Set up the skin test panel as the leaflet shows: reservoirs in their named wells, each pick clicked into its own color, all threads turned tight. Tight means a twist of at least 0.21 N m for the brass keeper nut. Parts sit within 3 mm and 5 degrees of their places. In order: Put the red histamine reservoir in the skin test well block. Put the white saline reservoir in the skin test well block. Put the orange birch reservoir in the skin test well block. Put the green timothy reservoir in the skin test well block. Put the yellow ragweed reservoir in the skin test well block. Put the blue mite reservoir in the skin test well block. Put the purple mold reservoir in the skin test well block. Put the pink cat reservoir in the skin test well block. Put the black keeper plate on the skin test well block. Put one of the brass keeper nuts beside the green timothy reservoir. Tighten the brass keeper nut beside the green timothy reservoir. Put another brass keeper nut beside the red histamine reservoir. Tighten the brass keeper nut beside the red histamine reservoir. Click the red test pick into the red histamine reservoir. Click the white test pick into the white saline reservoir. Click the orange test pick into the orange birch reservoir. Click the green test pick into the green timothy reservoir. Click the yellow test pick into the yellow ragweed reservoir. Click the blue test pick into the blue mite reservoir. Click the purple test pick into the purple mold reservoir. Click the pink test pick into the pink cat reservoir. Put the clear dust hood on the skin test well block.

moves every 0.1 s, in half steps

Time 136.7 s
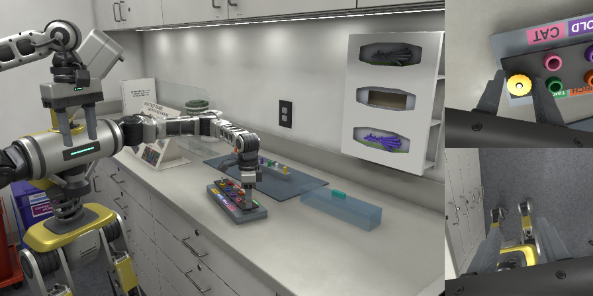C518 R422555437500600500437500422046e355522425 L517641525500600500504500600036e483586588

L500500500500398500500
L500500500500396500500
L500500500500396500500
L500500500500398500500
L500500500500398500500
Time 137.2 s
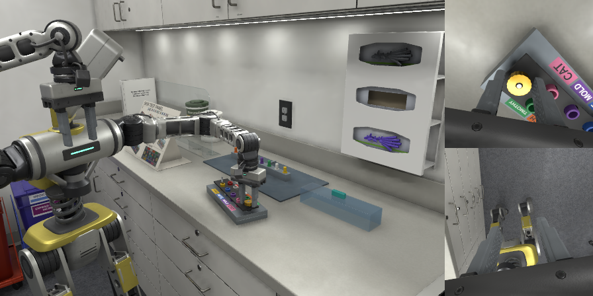C518 R422555437500600500437500422046e355522425 L517641525500600500414500551036e483586588

L500500500500396500500
L500500500500396500500e500496502
L500500500500398500500
L500500500500398500500
L500500500500398500500
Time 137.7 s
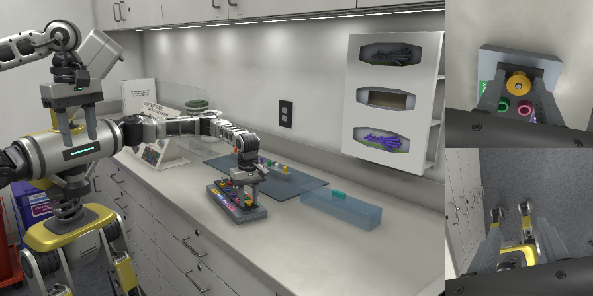C518 R422555437500600500437500422046e355522425 L517641525500600500409500458036e483586588

L500500500500398500500
L500500500500396500500
L500500500500396500500e500494502
L500500500500398500500
L500500500498398500500
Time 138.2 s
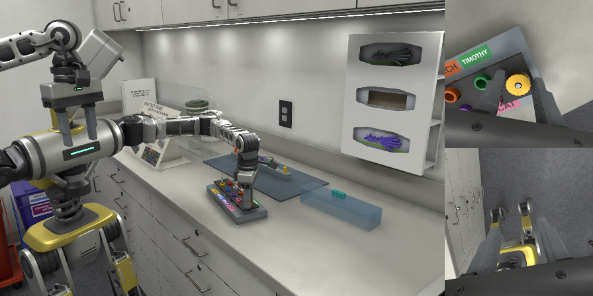C518 R422555437500600500437500422046e355522425 L517641525500600500484500401036e483586588

L500500500500398500500
L500500500500396500500
L500500500500396500500
L500500500500398500500
L500500500500398500500e500494502
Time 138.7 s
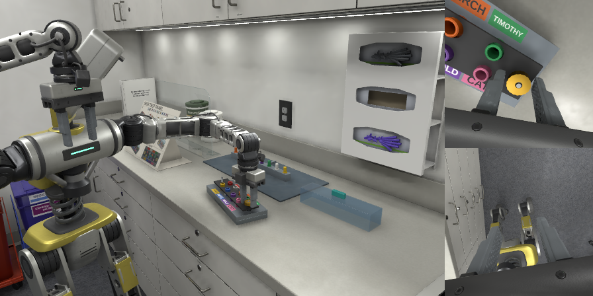C518 R422555437500600500437500422046e355522425 L517641525500600500572500431036e483587588

L500500500500398500500
L500500500500396500500
L500500500500396500500
L500500500500420500500
L500500500500462500500
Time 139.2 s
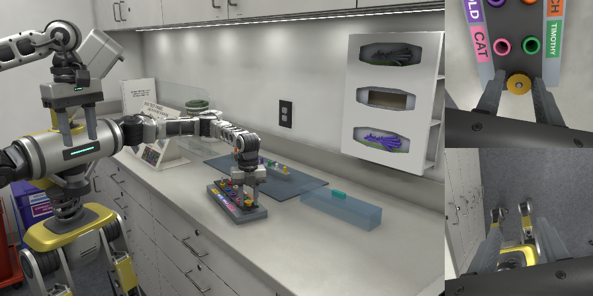C518 R422555437500600500437500422046e355522425 L517641525500600500599500515036e483587588

hold
hold
L500500500500502500464
hold
hold
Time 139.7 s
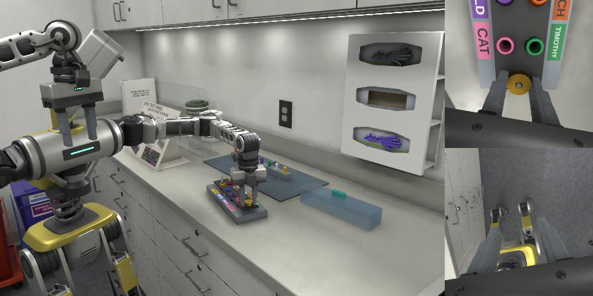C518 R422555437500600500437500422046e355522425 L517641525500600500598500519028e483587588

hold
L500500500500522500500
L500500500500564500500
L500500500500594500500
L500500500500602500500
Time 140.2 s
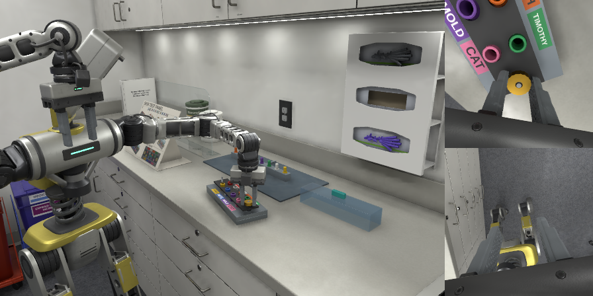C518 R422555437500600500437500422046e355522425 L517641525500600500595500468028e483588588

L500500500500602500500e499490504
L500500500500602500500
L500500500500604500500
L500500500500604500500
L500500500500602500500
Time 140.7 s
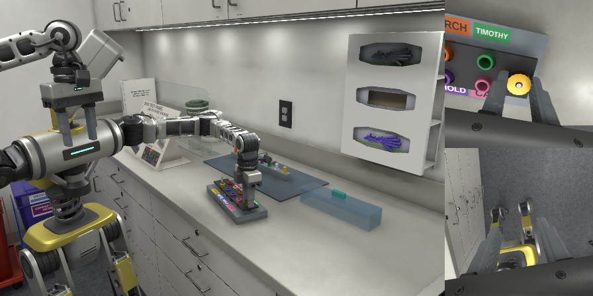C518 R422555437500600500437500422046e355522425 L517641525500600500536500407028e483587588

L500500500500602500500
L500500498500604500500
L500500498500604500500
L500500498500602500500e500494502
L500500498500602500500
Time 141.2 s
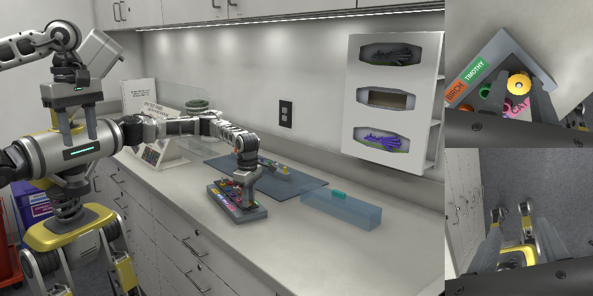C518 R422555437500600500437500422046e355522425 L517641525500600500436500423028e483587588

L500500498500604500500
L500500498500604500500
L500500498500602500500
L500500498500602500500
L500500498500604500500e503494497
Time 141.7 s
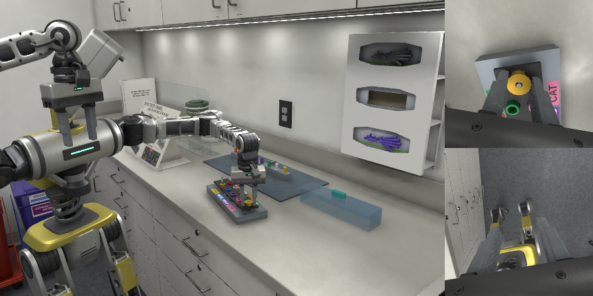C518 R422555437500600500437500422046e355522425 L517641525500600500400500500028e483587589

L500500498500604500500
L500500498500604500500
L498500498500602500500
L498500498500602500500
L498500498500604500500
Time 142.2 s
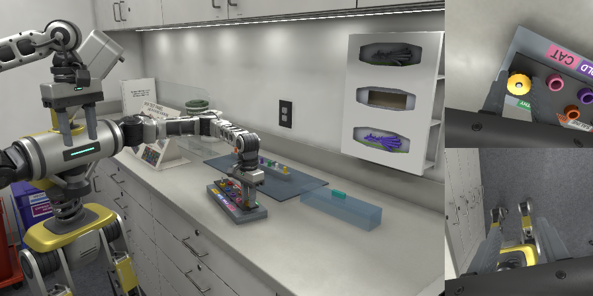C518 R422555437500600500437500422046e355523425 L517641525500600500444500583028e483586589

L498500498500604500500
L498500498500604500500e500496500
L498500500500602500500
L498500500500602500500
L498500500500604500500
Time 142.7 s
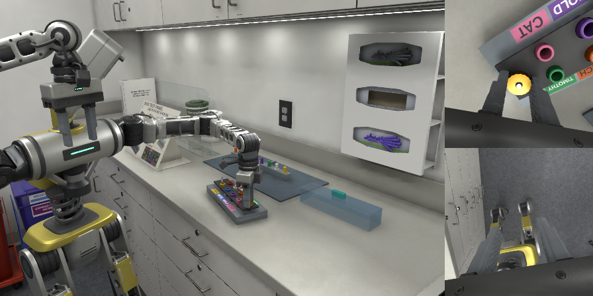C518 R422555437500600500437500422046e355522425 L517641525500600500546500589028e483586588

L498500500500604500500
L498500500500580500500e500494502
L500500500500538500500
hold
hold
hold
